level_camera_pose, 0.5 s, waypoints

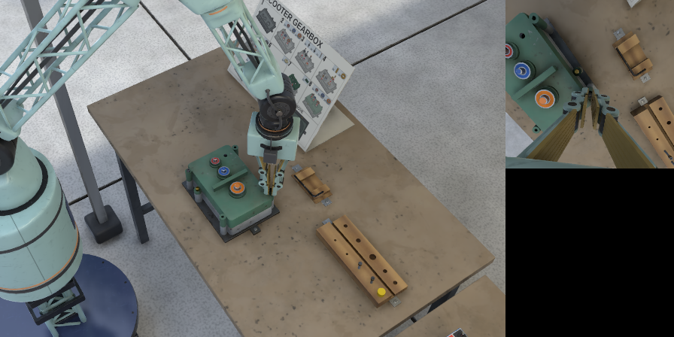R 50 1438 1032, -1 100 -2, 99 0 -16, 7. Camera 1547, 0 80 60, 100 0 0
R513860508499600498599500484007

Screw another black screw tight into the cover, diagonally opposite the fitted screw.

R513860508499600500555501416000
